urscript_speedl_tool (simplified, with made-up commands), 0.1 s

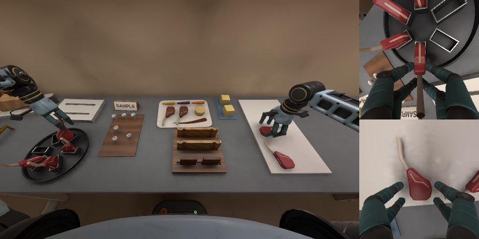R 431 484 327, 0 100 0, -9 0 -100, 59, tips 19 -38 131, 19 37 131, -19 38 131, -19 -38 131. L -512 438 315, 24 96 -18, -83 29 48, 16, tips 19 17 130, 19 -15 130, -19 -6 131, -19 4 131. Base. Head 0 52. Camera 530, 0 79 62, 100 0 0

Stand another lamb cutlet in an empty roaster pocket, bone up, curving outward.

right: speedl(in_tool([-0.001, -0.001, 0.031, 0.00, 0.00, 0.00]), a=5)
right: rq_move(119)
right: set_thumb([0.000, 0.000, 0.000])
right: set_index([0.000, 0.000, 0.000])
right: set_middle([0.000, 0.000, 0.000])
right: set_ring([0.000, 0.000, 0.000])
left: speedl(in_tool([-0.002, 0.007, 0.007, -0.09, 0.01, 0.00]), a=5)
left: rq_move(252)
left: set_thumb([0.000, 0.000, 0.000])
left: set_index([0.000, 0.000, 0.000])
left: set_middle([0.000, 0.000, 0.000])
left: set_ring([0.000, 0.000, 0.000])
set_base([0.000, 0.000, 0.00])
set_head([0.00, 0.00])
